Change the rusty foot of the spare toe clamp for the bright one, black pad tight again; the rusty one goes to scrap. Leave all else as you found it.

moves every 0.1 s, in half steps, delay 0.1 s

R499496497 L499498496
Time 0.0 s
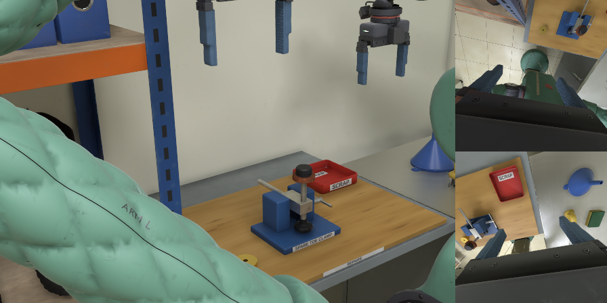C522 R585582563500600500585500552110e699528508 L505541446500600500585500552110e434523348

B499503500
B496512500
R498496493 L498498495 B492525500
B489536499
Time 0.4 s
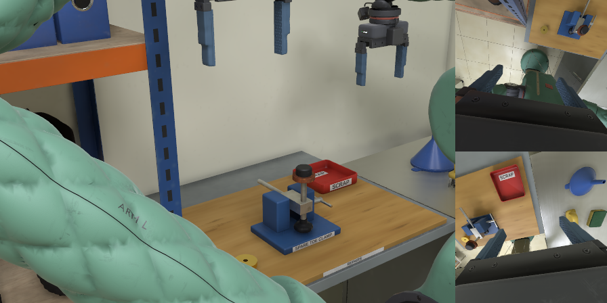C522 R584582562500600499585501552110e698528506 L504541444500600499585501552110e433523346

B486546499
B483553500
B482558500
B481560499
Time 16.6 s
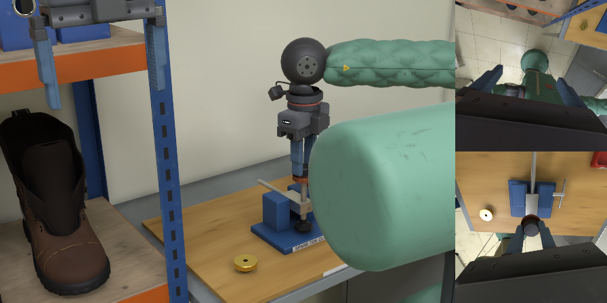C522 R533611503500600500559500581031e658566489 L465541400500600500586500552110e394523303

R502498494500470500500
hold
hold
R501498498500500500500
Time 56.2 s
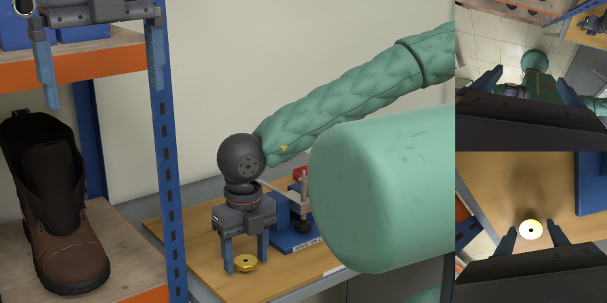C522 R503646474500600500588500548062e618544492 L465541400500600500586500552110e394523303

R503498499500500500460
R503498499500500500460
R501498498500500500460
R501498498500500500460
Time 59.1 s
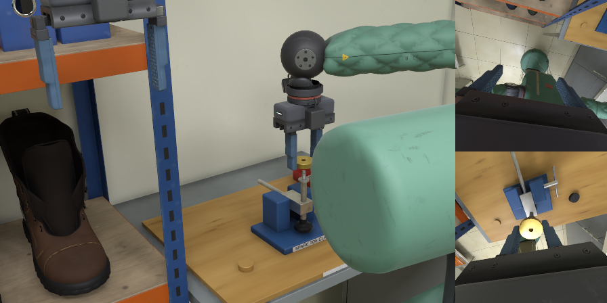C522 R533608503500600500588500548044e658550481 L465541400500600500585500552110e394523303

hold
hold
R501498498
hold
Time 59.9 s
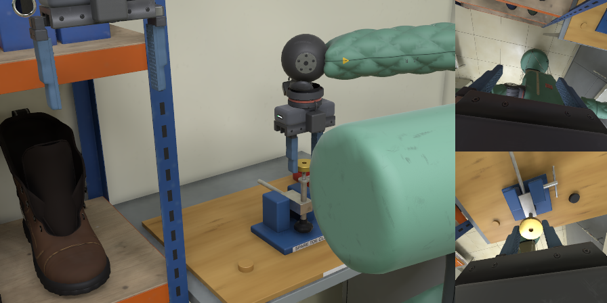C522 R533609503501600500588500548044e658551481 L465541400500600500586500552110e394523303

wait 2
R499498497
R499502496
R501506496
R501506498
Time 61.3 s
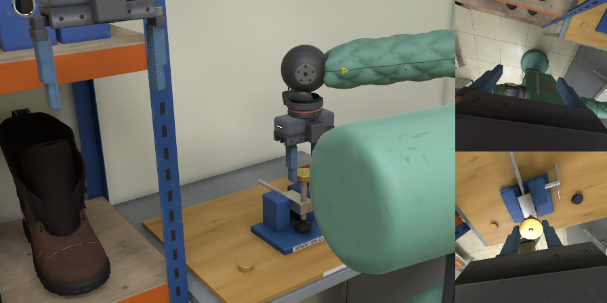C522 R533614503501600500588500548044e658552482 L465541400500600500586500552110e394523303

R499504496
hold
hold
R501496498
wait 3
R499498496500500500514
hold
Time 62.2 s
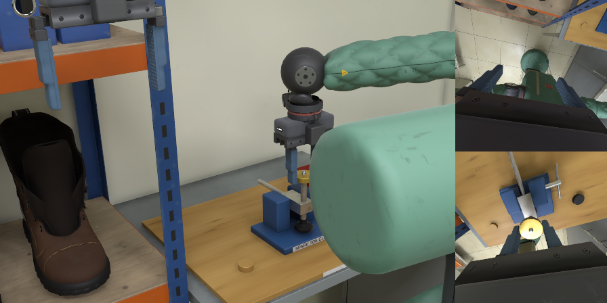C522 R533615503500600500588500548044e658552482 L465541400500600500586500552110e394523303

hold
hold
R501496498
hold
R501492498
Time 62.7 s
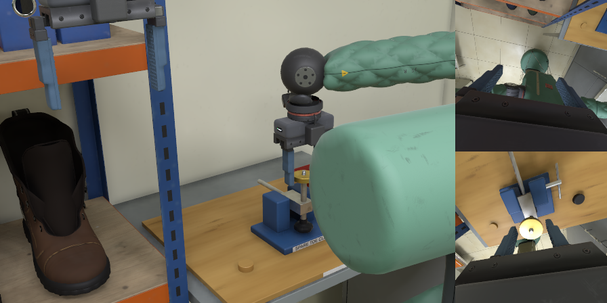C522 R533615502501600500588500548058e657552482 L465541400500600500586500552110e394523303

R499480497
R508464501
R526448511
R549446523
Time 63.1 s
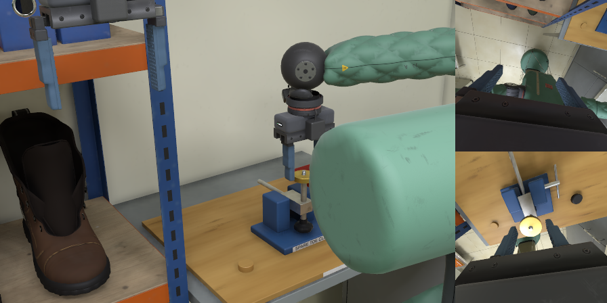C522 R534612503501600500588500548058e658551481 L465541400500600500586500552110e394523303

R574460536e554532485
R590484544e564550486
R596504548e564558486
R590524544
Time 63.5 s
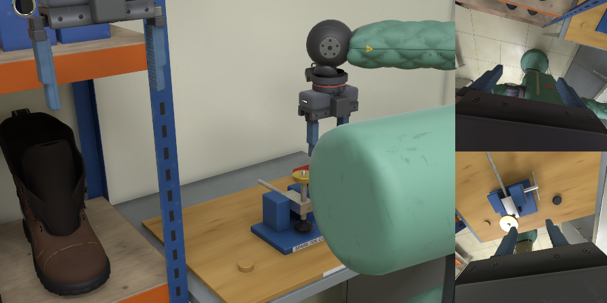C522 R548604510500600500588500548058e670557477 L465541400500600500586500552110e394523303

R578552538
R558574527
R538592518
R522596510e517548506
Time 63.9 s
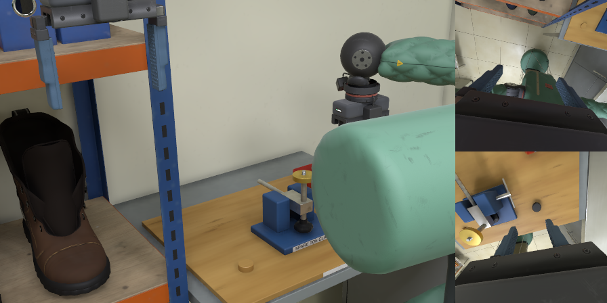C522 R565615519500600499588500548058e682571474 L465541400500600500585500552110e394523303

R510596501e509542510
R504586499
R501558498
R499532496
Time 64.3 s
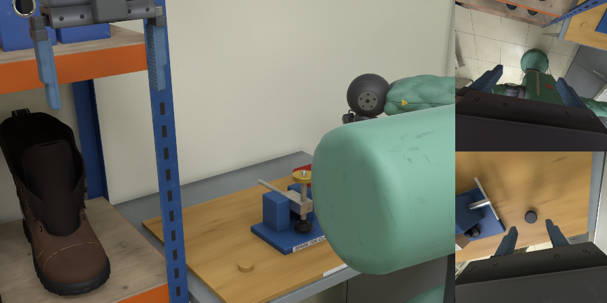C522 R568635521501600500588500548058e685579475 L465541400500600500586500552110e394523303

R499512496
hold
R499496497
hold
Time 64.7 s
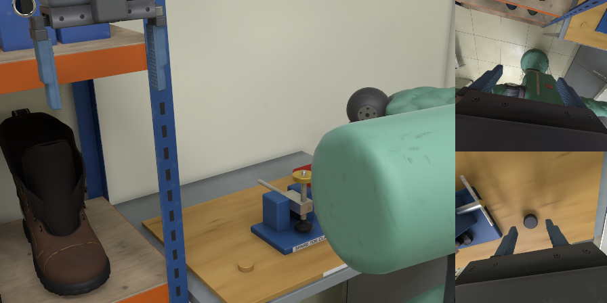C522 R568640520501600500588500548058e686581475 L465541400500600500586500552110e394523303

hold
hold
R499494497
hold
hold
R499496497
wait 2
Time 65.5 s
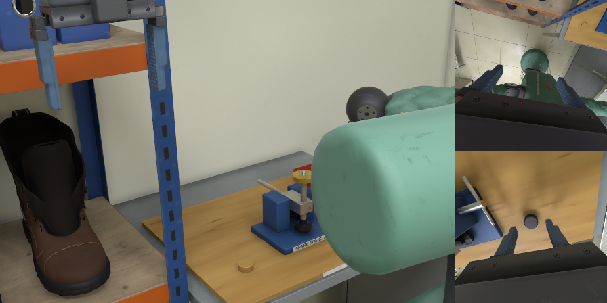C522 R568640521500600500588500548058e685580475 L465541400500600500586500552110e394523303

R499502496
R499510496
R499522497
R499530497
R501526496
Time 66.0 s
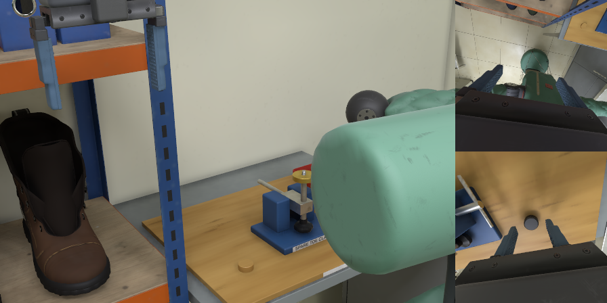C522 R568643520500600500588500548058e685581475 L465541400500600500586500552110e394523303

R501518496
R499508497
hold
hold
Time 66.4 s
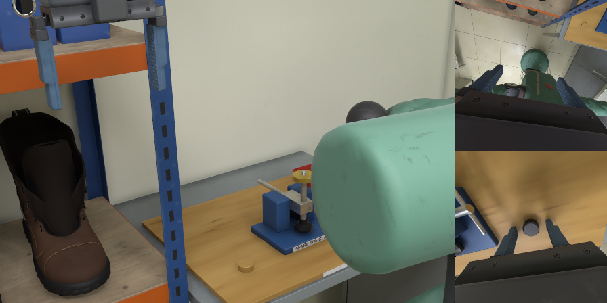C522 R568648520500600500588500548058e685582476 L465541400500600500586500552110e394523303

R501496496500500500460
R501496498500500500460
R499496497500500500460
R499496497502500501460
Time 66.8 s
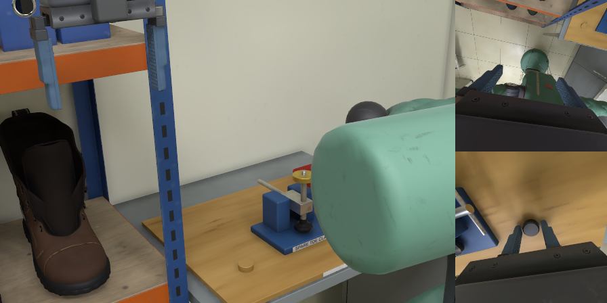C522 R568648520500600500588500548031e685582476 L465541400500600500586500552110e394523303

hold
R499496496500500500500
hold
hold
R501498498
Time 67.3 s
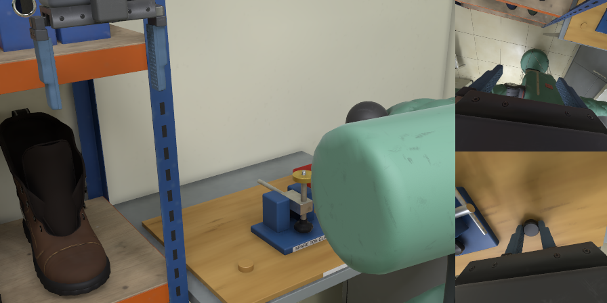C522 R568648520500600500588500548031e685582476 L465541400500600500586500552110e394523303

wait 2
R499482497500496500500e496500505
R499462497500490500500
R499434497500482500500
R499410497500476500500
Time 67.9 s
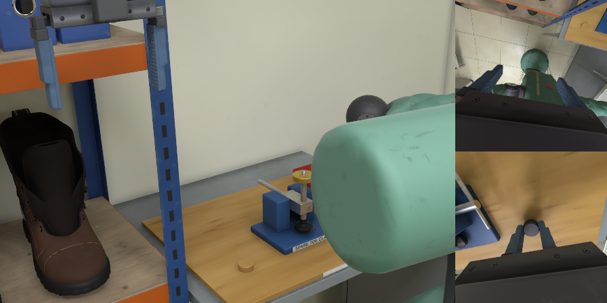C522 R568643520500600500585500552031e686582475 L465541400500600500586500552110e394523303

R498394495500474500500
R492390493500474500500e483462500
R481390489500474500500e475458506
R468396482500476500500e463448510
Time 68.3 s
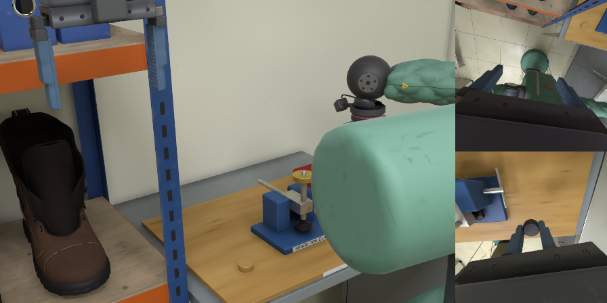C522 R567621520500600500574500567031e685576474 L465541400500600500585500552110e394523303

R447410471501476498500e450438515
R429432460501474498500e440436519
R413458453500474500500e430440524
R405484450499476502500e427448527
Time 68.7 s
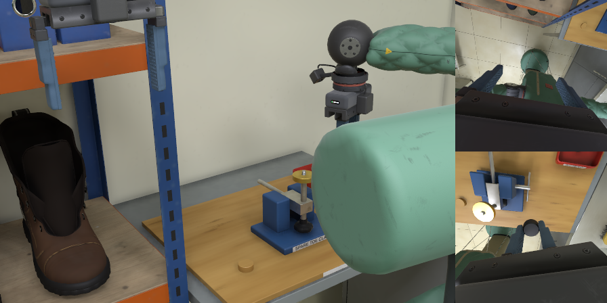C522 R554604513501600500560500580031e676564476 L465541400500600500586500552110e394523303

R407500451499474502500e424456529
R420508455500476500500e429464526
R444514468500480500500
R469516481499486502500
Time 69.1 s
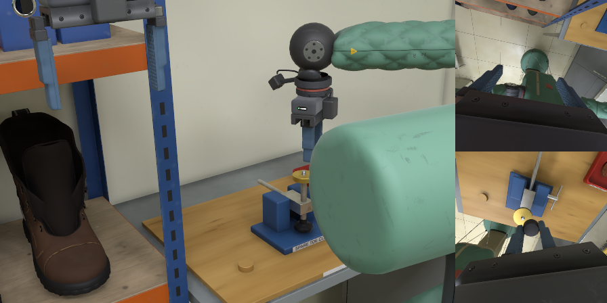C522 R536605504501600500545500590031e661554481 L465541400500600500586500552110e394523303

R489510490
R498502495502498501500
hold
R501498498500500500500
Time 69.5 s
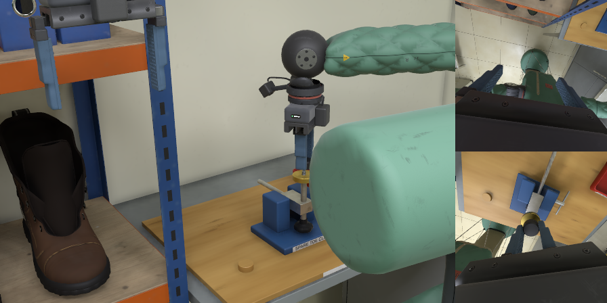C522 R533607503500600500540500592031e658553482 L465541400500600500586500552110e394523303

hold
R499500497
R499504496
R501506496
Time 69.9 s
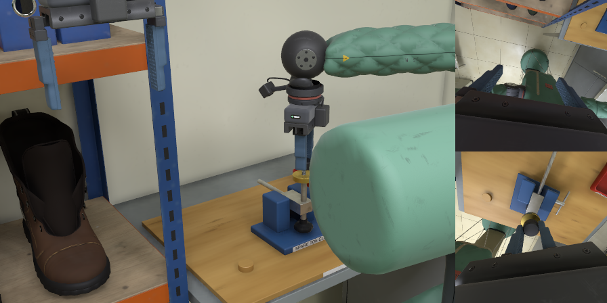C522 R533608503500600500540500592031e658553482 L465541400500600500585500552110e394523303

R501506498
R501506498
R499504497
hold
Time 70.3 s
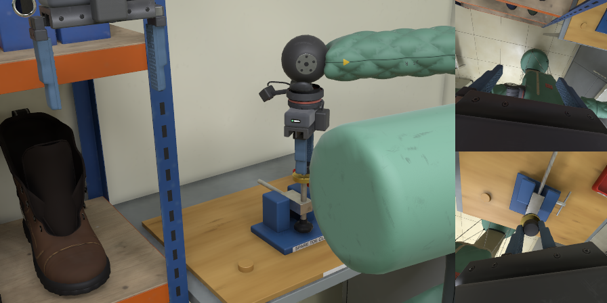C522 R533610503500600500540500592031e658553483 L465541400500600500586500552110e394523303

hold
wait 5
R501498496500544500500
R501498496500590500500
R501498496500608500500e489470488
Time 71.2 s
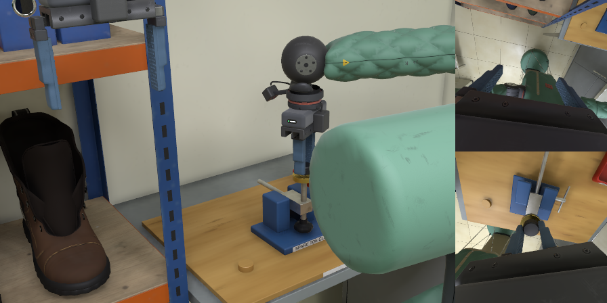C522 R533610503500600500559500581031e658552482 L465541400500600500586500552110e394523303

R501498496500610500500
R501498496500612500500
R501498496500610500500e484466486
R501498496500612500500
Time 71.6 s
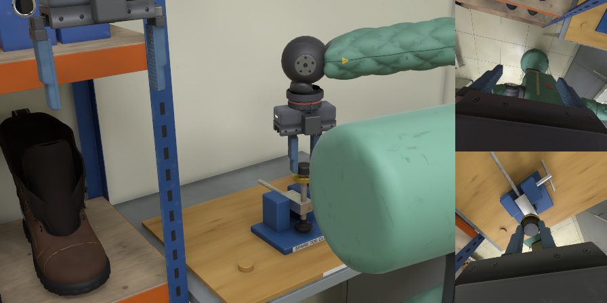C522 R533610503500600500599500513031e657545478 L465541400500600500586500552110e394523303

R501498496500610500500
R501498496500612500500e478458478
R501498496500612500500
R501498498500612500500
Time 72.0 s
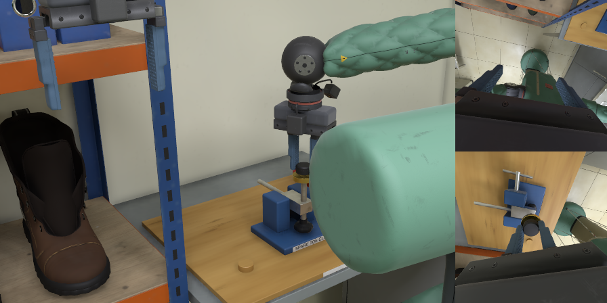C522 R533610503500600500578500437031e655537473 L465541400500600500586500552110e394523303

R501498498500612500500e471452473
R501498498500612500500
R501498498500608500500
R501498496500610500500
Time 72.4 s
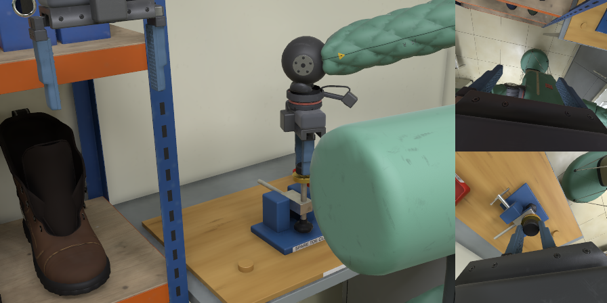C522 R533610503500600500507500400031e651526466 L465541400500600500586500552110e394523303

R501498496500610500500
R501498498498610499500
R501498498498610499500
R501498498500610500500e449454465
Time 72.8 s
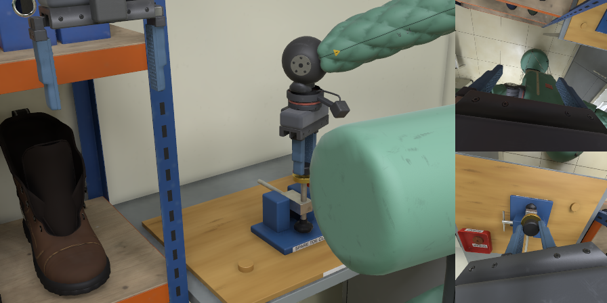C522 R533610503500600500432500426031e643513455 L465541400500600500586500552110e394523303

R501498498501608498500e470478488
R501498498500610500500e484496503
R501498498500608500500e488500509
R501498498500610500500e490502509
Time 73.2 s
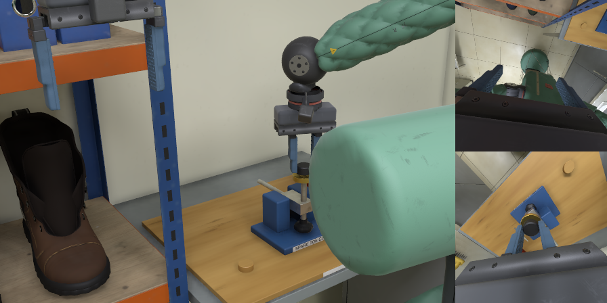C522 R533610503500600500400500497031e638507449 L465541400500600500586500552110e394523303

R501498498500612500500e490504509
R501498498500608500500e490504511
R501498498500610500500e492504512
R501498498500612500500e490504511
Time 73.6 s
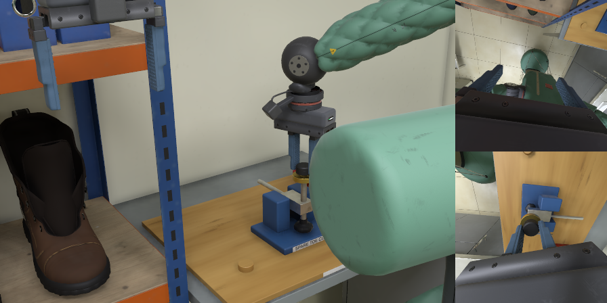C522 R533610503500600500429500571031e638507449 L465541400500600500586500552110e394523303

R501498498500604500500e490504509
R501498498500564500500e490502509
R501498498500524500500
hold
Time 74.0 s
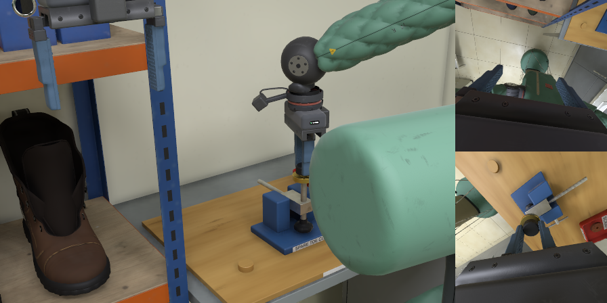C522 R533610503500600500481500598031e638507449 L465541400500600500586500552110e394523303

hold
R501498498500498500510e500512519
R501498496500492500508e514528532
R501498498499466502500e529548550
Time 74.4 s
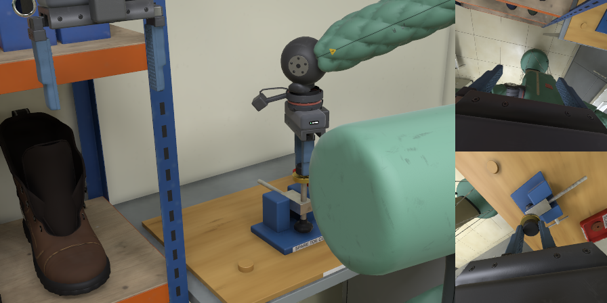C522 R533610503501600500480500598038e638507450 L465541400500600500586500552110e394523303

R501498498499440502500e532556555
R503498499500424500500
R503498499500408500500
R501498498500398500500e524560553
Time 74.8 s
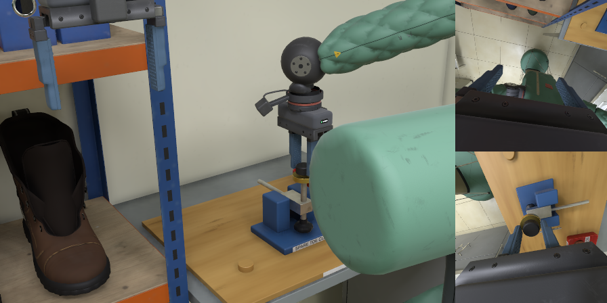C522 R533611503500600500439500579039e646517458 L465541400500600500586500552110e394523303

R501498496500396500500
R501498496500394500500
R501496498500396500500e513552543
R501498498500394500500
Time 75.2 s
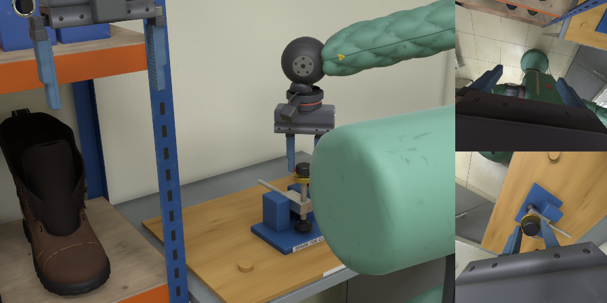C522 R533611502500600500401500514039e652528467 L465541400500600500586500552110e394523303

R501498498500396500500e508550539
R499498497500394500500
R499498497500394500500
R499496497499394502500
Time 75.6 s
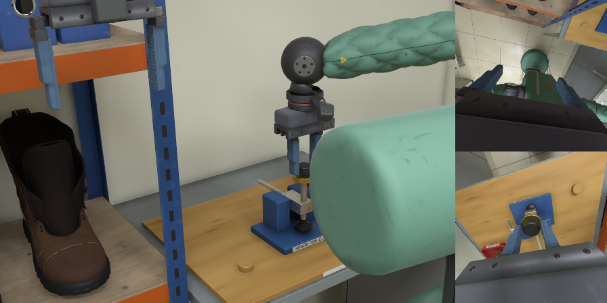C522 R533611503500600500420500440039e655539474 L465541400500600500586500552110e394523303

R501498496499396502500
R501498496500396500500
R501498498500398500500
R499496497500396500500
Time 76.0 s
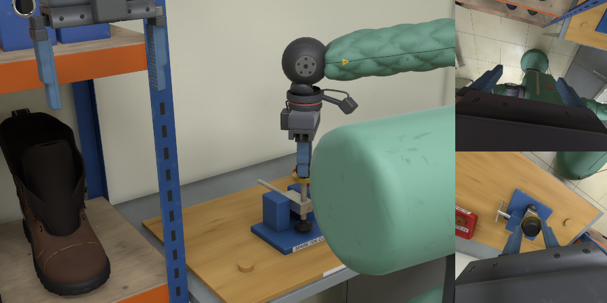C522 R533611503500600500483500401039e657545478 L465541400500600500586500552110e394523303

R499498497500394500500e495534526
R499496496500392500500
R501498498500394500500e496534524
R501498498500394500500
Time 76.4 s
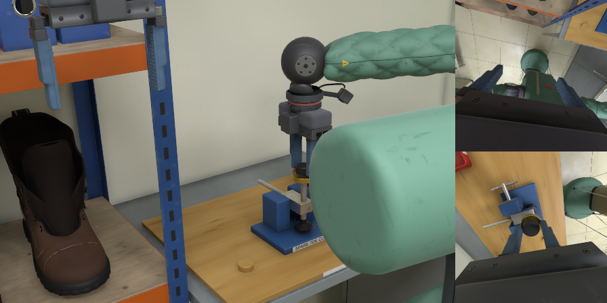C522 R533610503500600500558500418039e658551482 L465541400500600500586500552110e394523303

R499498497500394500500
R499496496500394500500e496526518
R501496496500396500500
R501498498500402500500e496528518
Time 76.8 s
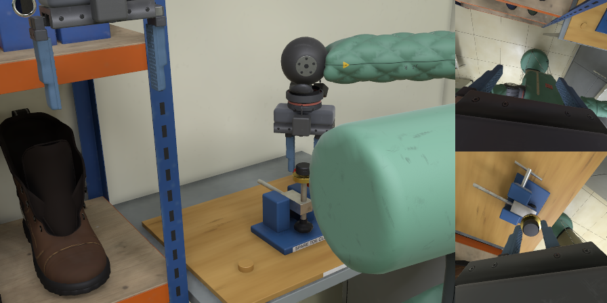C522 R533611502500600500598500482039e658557485 L465541400500600500586500552110e394523303

R499498497500440500500
R499498497500478500461
hold
R499496496500512500500
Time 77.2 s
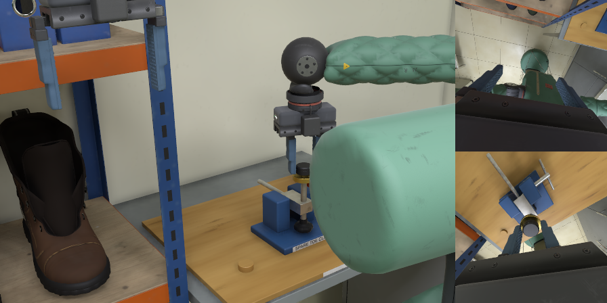C522 R533611503500600500598500519034e658561487 L465541400500600500586500552110e394523303

R501496496500550500500
R501496496500586500500e493482495
R501496496500604500500
R501496496500608500500e490476492
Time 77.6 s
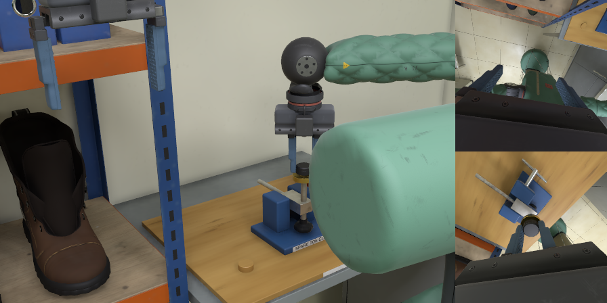C522 R533611503500600500597500477031e658558485 L465541400500600500586500552110e394523303

R501496496500608500500
R501496496500606500500e489474490
R501496496500606500500
R501496498500606500500e487472489
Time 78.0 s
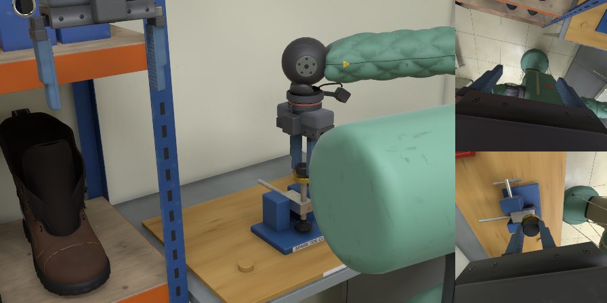C522 R533611503500600500553500415031e658553482 L465541400500600500586500552110e394523303

R501496498500606500500
R501496498500606500500e485468488
R501496498500606500500
R501496498500604500500e484464484
